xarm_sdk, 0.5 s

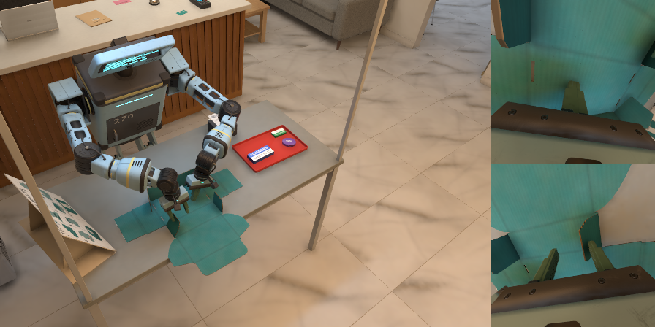R 622 -56 886, 9 11 -99, -1 -99 -12, 57. L 537 57 835, 0 -36 -93, -2 -93 36, 0. Base. Camera 1580 -468 2178, -57 44 -70, 58 81 4
right.set_servo_cartesian([622.3, -56.2, 886.2, -173.4, -5.3, -1.0])
right.set_gripper_position(444)
left.set_servo_cartesian([536.8, 56.6, 835.2, 159.2, -0.6, -0.7])
left.set_gripper_position(0)
base.move(0.0, 0.0, 0.0)

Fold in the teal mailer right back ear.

right.set_servo_cartesian([624.0, -54.7, 863.4, -175.8, -4.0, -1.3])
right.set_gripper_position(315)
left.set_servo_cartesian([535.5, 55.9, 823.5, 163.4, -2.0, -0.3])
left.set_gripper_position(32)
base.move(-0.1, 0.0, 0.0)
